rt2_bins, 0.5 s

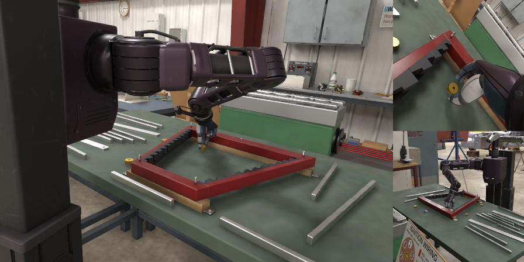R 530 -140 25, 1 0 -100, 100 0 1, 36, tips 13 15 105, 20 64 105, 6 63 105, -8 34 55, -18 33 50. Base. Camera -370 -445 335, 90 33 -27, 36 -93 7

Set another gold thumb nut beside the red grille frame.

0 128 128 123 128 128 128 155 128 130 129 128 126 128 128 124 129 128 128 128 128 128 128 128 128 128
